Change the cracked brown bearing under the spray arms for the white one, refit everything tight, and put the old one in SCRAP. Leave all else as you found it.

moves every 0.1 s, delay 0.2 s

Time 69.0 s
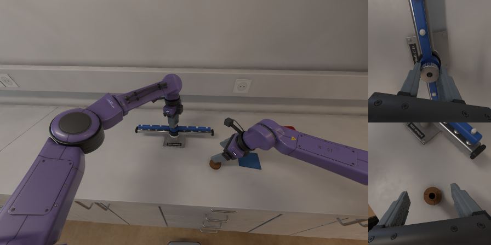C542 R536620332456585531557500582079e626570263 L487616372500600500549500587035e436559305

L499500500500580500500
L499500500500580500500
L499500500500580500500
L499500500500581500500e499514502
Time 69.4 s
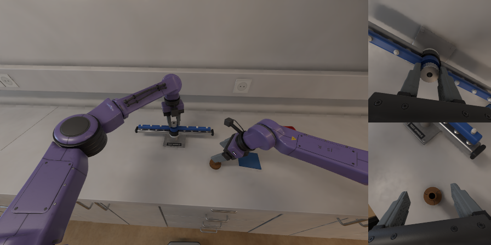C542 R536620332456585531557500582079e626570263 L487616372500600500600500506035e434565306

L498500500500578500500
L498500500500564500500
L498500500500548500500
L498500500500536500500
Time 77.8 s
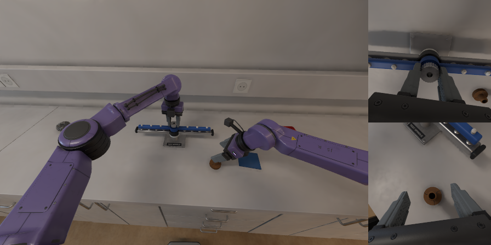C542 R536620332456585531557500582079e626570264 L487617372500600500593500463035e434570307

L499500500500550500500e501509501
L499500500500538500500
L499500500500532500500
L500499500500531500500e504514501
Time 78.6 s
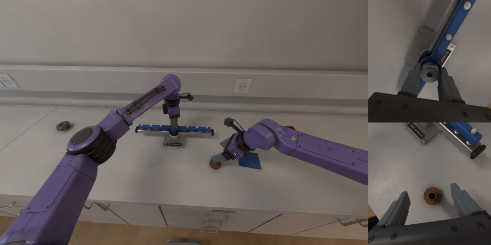C542 R536619332456585531557500582079e626570263 L487616372500600500519500402035e435576307

L500500499500440500500
L500500500500426500500
L499500500500421500500e495489500
L499500500500420500500
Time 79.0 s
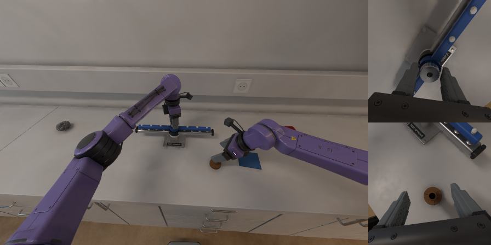C542 R536619332456585530557500582079e626570264 L487616372500600500550500414045e436579307

L500499500500419500500e497490499
L500500500500419500500
L500500500500419500500
L500500500500419500500e498488499
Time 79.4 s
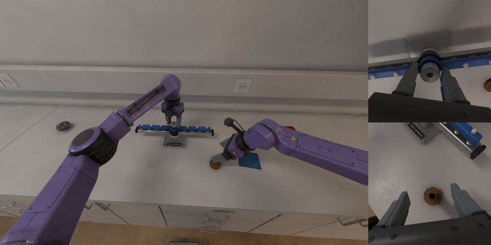C542 R536620332457585531557500582079e626570264 L487617372500600500596500473045e435576307

L500499500500419500500
L500499500500419500500
L499499500500419500500e499488499
L499500500500419500500
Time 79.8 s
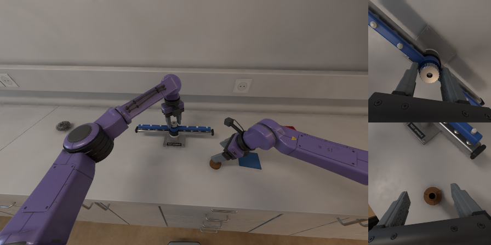C542 R536619332457585531557500582079e626570264 L487616372500600500575500566045e435570307

L500500499500419500500
L500500499500419500500e500487498
L500500499500420500500
L500500500500420500500
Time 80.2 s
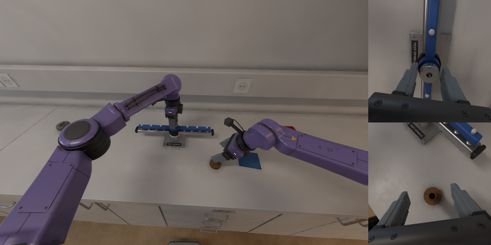C542 R536619332457585531557500582079e626570264 L487617372500600500495500600045e435566306

L500499500500419500500e503488498
L500499500500419500500
L499499500500419500500
L500500500500419500500e504487496
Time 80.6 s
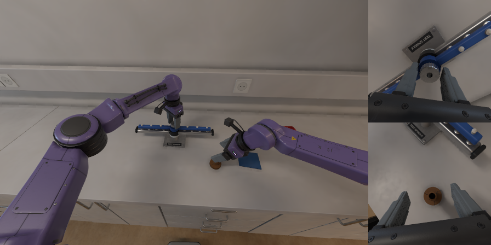C542 R536619332457585531557500582079e626570264 L487617372500600500427500568045e435563306

L500500500500419500500
L500500500500419499500
L500500500500419499500e505487496
L499499500500419500500
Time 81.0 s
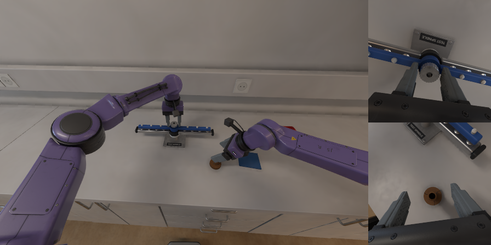C542 R536620332457585531557500582079e626570264 L487617372499600500401499486045e437559305

L500499500500419500500e507488496
L500499500500420500500
L500499500500427500500
L500500499500439500500
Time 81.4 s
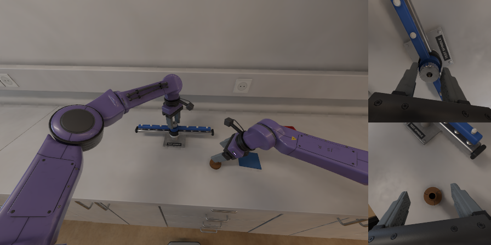C542 R536619332457585531557500582079e626570264 L487617372500600500449500414045e439554303

L500500500500449500500e515485493
L500501499500456500500e527479488
L500500500500467500500e530480487
L499498501501480500500
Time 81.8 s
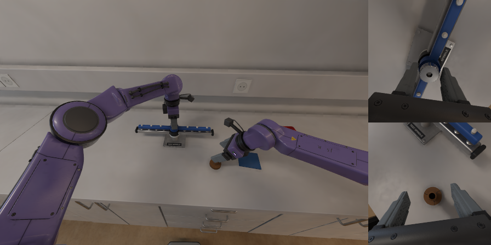C542 R536620332457585531557500582079e626570264 L487617372500600500525500403045e444549301

L499497502501491500500
hold
hold
hold
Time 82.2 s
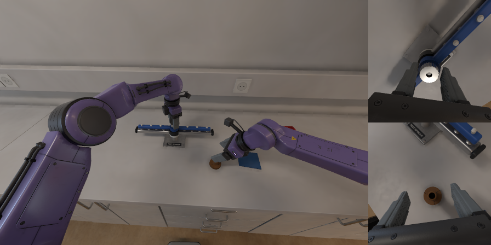C542 R536619332456585531557500582079e625570264 L486616372500600500547500412045e449545299

L500500499500524500460
L501500499500549500460
L499500500500569500465
L500500500500577500500
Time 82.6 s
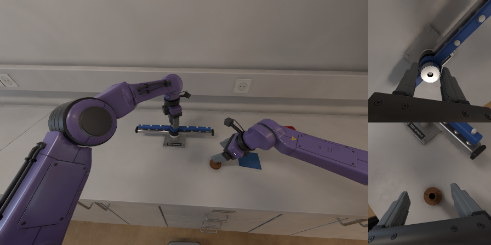C542 R536619332456585531557500582079e626570264 L487616372500600500537500407035e448545299

L500500500500580500500e486510506
L500500500500581500500
L500500500500581500500
L499500500500580500500
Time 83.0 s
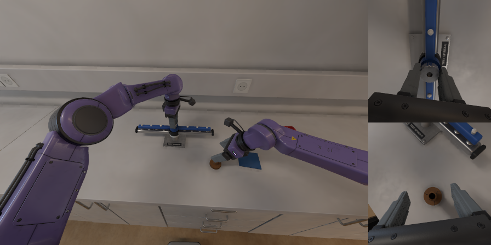C542 R536619332456585531557500582079e626570264 L487616372500600500456500410035e445548301

L499500500500580500500e487512506
L499500500500580500500
L499500500500580500500
L499500500500580500500
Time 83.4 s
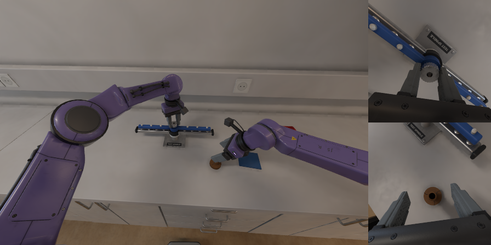C542 R536619332456585531557500582079e626570264 L487616372500600500403500477035e441551302

L500500500500581500500e491514505
L500500500500581500500
L500500500500581500500
L499500500500580500500e492515504
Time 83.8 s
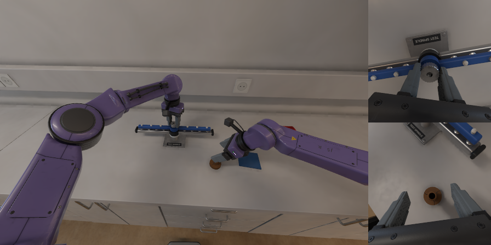C542 R536619332456585531557500582079e626570264 L487617372500600500414500551035e439554303

L499500500500580500500
L499500500500580500500
L499500500500580500500e495514503
L499500500500580500500
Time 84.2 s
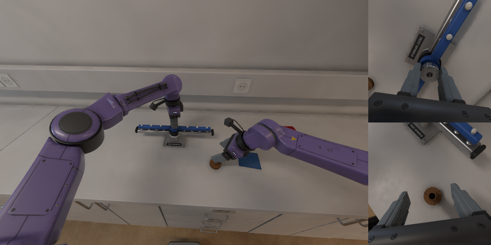C542 R536620332456585531557500582079e626570263 L487617372500600500496500600035e436560305

L499500500500581500500e496516503
L499500500500581500500
L499500500500581500500
L500500500500580500500e499515502
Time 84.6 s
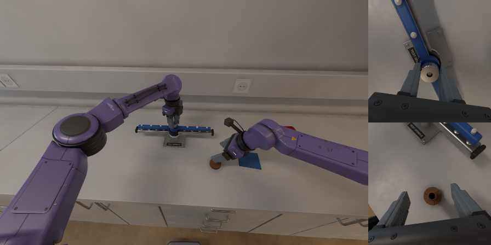C542 R536620332456585531557500582079e626570263 L487617372500600500567500574035e435563306

L500500500500580500500
L500500500500580500500
L499500500500581500500e499515501
L499500500500578500500
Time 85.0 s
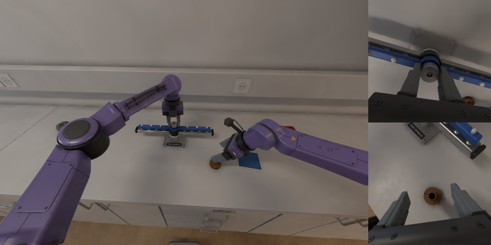C542 R536619332456585531557500582079e626570264 L487617372500600500599500484035e434569307

L499500500500565500500
L499500500500550500500
L499500500500538500500
L499500500500532500500e502507501
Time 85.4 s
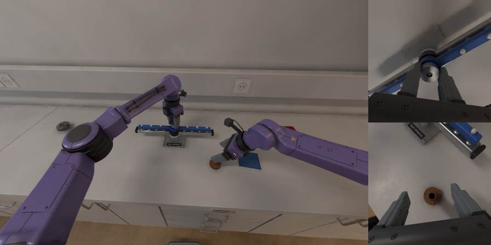C542 R536620332456585531557500582079e626570263 L487617372500600500563500422035e434572307

L500500500500530500500e504516501
Re500500500 L500500500500525500500e506525501
L500500500500518500500e509528500
L500500500500498500510
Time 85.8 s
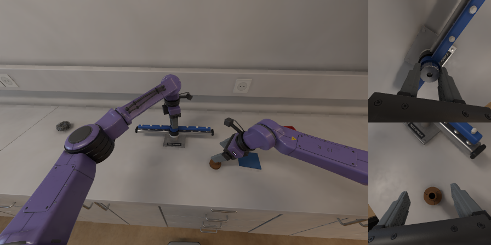C542 R536619332456585530557500582079e626570264 L487617372500600500527500404035e435574307

L499500500500468500500e503508500
L500500500500443500500
L500500500500427500500
L500500500500421500500e495489500
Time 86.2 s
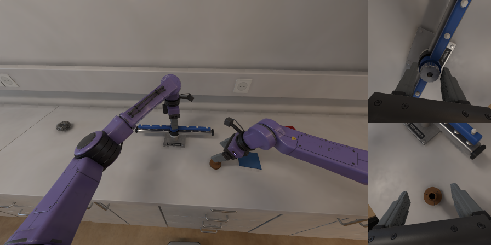C542 R536619332456585531557500582079e626570263 L487617372500600500523500403045e437580307

L500500500500420500500
L500500499500420500500
L500500500500419500500e496487499
L499500500500419500500
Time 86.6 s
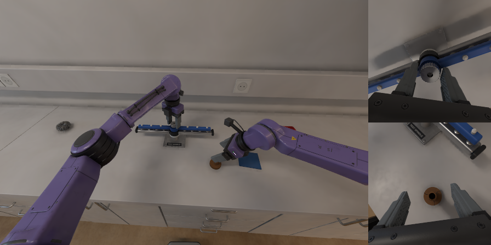C542 R536619332456585531557500582079e626570263 L487617372500600500587500451045e436577307

L500500500500419500500e498490499
L500499500500419500500
L500499499500419500500e498489499
L500499500500419500500
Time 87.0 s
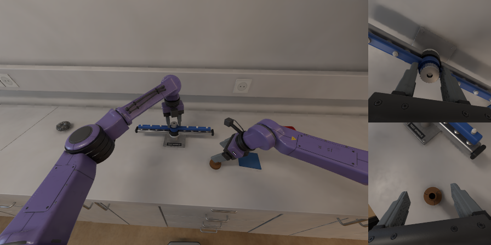C542 R536620332456585531557500582079e626570264 L487617372500600500593500536045e435573307

L500500500500419500500e501487499
L500500500500419500500
L500500500500419500500e501487498
L500500499500419500500
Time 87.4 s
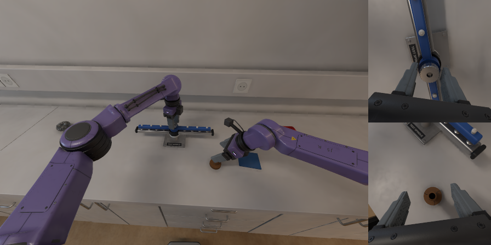C542 R536620332456585531557500582079e626570264 L487617372500600500530500595045e434569307

L499499500500419500500e501489498
L499499500500419500500
L500500500500419500500
L500500500500419500500e504486497
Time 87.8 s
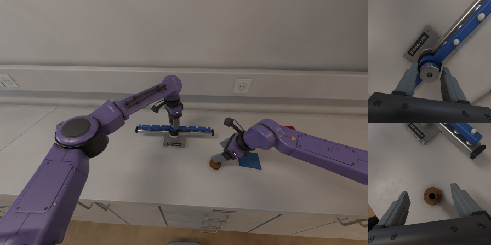C542 R536619332456585531557500582079e626570264 L487617372500600500436500577045e435564306

L500500500500419500500
R500505500500500500468 L500499500500419499500
R500515500 L499499500500420500500e505487496
R500528500 L500499500500420500500
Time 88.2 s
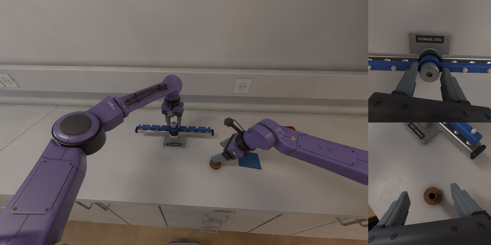C542 R536620332456585531557500582077e626570264 L487617372499600500400499499045e437559305

R499540500 L500500500500419500500
R499543500 L500500500500419500500e506489496
R499539500 L500500500500419500500
R500529499 L500500500500426500500
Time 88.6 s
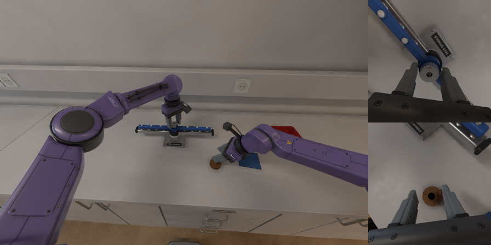C542 R536628332457585530557500582047e625572265 L487617372500600500438500422045e439555304

R500518499 L500500499500437500500
L500499499500448500500e514484493
R500504500 L500500499500455500500e525477488
L500499500501466500500e530477486
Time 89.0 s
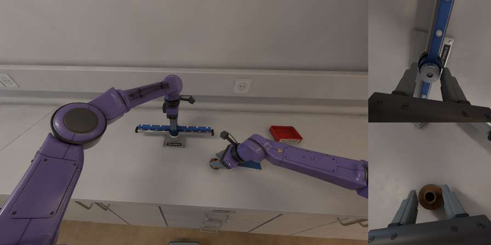C542 R536637332456585530557500582047e625574265 L487617372500600500504500400045e441552302

L499498501501479500500
hold
hold
L499500501500499500500
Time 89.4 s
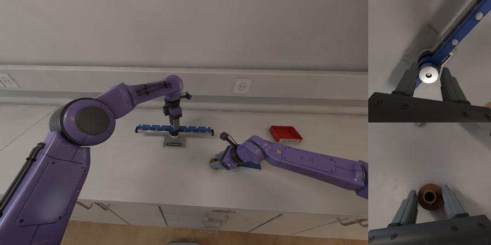C542 R535638332456585530557500582047e625575266 L487617372500600500544500410045e448546299

hold
hold
R500500499500500500460 L500500499500523500460
R500500500500500500460 L500500499500546500460
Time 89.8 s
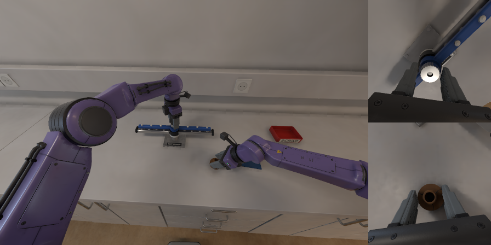C542 R536638332457585531557500582047e625575266 L487617372500600500547500412045e450545299

R500500500500500500460 L499500500500565500463
L499500500500572500500
L499500500500574500500
L499500500500575500500e486509506
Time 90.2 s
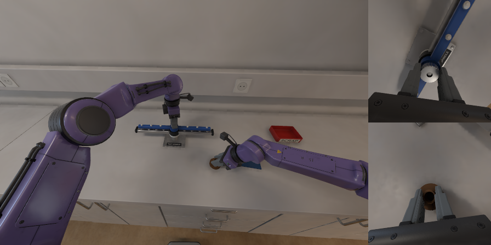C542 R535638332456585531557500582023e625575266 L487617372500600500502500400034e447546300

L499500500500575500500
R499498500 L499500500500575500500
R499488499 L499500500500575500500
R500474500 L499500500500575500500e489512506
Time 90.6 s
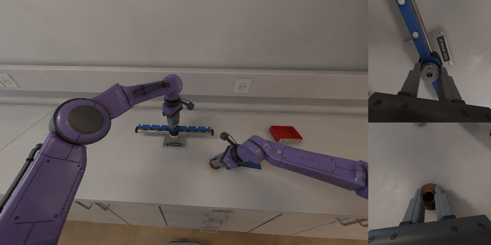C542 R536638332456585531557500582023e625575266 L487617372500600500436500423034e444548301

R504459502500501500500 L499500500500575500500
R511450505500503500500 L499500500500575500500
R526456512500506500500 L499500500500575500500
R543468519500510500500 L500500500500575500500e492514505
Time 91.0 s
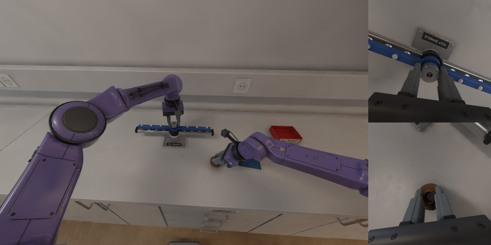C542 R536630332457585531558500581023e626572264 L487617372500600500400500505034e440553303

R559483527500514500500 L500500500500575500500
R570493531500516500500 L500500500500575500500
R576498533500518500500 L500500500500575500500
R579500534500518499500 L500500500500575500500e494514504
